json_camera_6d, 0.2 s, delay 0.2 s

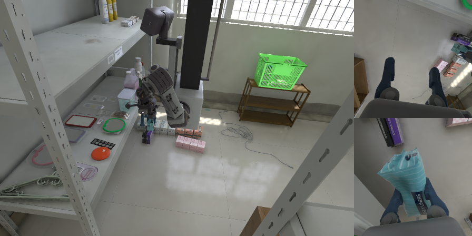R -203 31 1514, -9 81 58, 99 14 -4, 32. L -189 11 1101, -8 81 58, 9 -57 81, 72. Base. Camera 1252, 8 -81 -58
{"right": {"position": [-0.203, 0.031, 1.514], "rotation": [0.112, -0.567, 0.816, 0.990, 0.139, -0.039], "gripper": 0.032}, "left": {"position": [-0.189, 0.011, 1.101], "rotation": [-0.993, -0.117, 0.023, 0.086, -0.574, 0.814], "gripper": 0.072}, "base": [0.000, 0.000, 0.000]}

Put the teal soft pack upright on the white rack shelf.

{"right": {"position": [-0.220, -0.042, 1.421], "rotation": [0.095, -0.576, 0.812, 0.992, 0.121, -0.031], "gripper": 0.031}, "left": {"position": [-0.189, 0.010, 1.101], "rotation": [-0.993, -0.117, 0.023, 0.086, -0.575, 0.814], "gripper": 0.072}, "base": [0.000, 0.000, 0.000]}
